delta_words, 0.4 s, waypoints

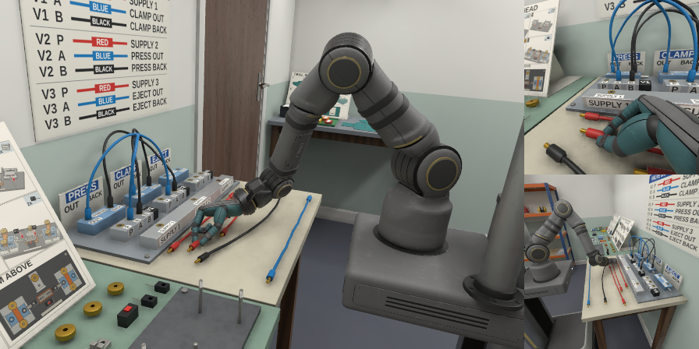R -104 392 723, -30 64 -71, -93 -3 36, 0, tips 15 32 104, 14 48 105, 6 37 61. Base. Camera 402, 2 31 95, 100 -7 0

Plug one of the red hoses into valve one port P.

R left 4 up 31 near 23 tipaway 16 ccw 7 tipleft 2t498510497i501490497m500500496
